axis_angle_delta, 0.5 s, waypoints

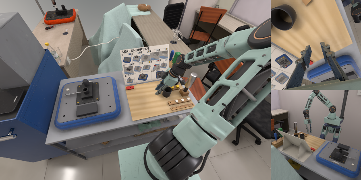R 443 -153 143, 14 32 -94, -92 38 -1, 33. Base. Camera -6 118 774, 61 -14 -78, -23 -97 0

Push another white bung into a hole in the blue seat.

position: -5.0 -15.2 -6.1; rotation: -0.28 0.13 0.95 7.2
base: 0.0 0.0 0.0
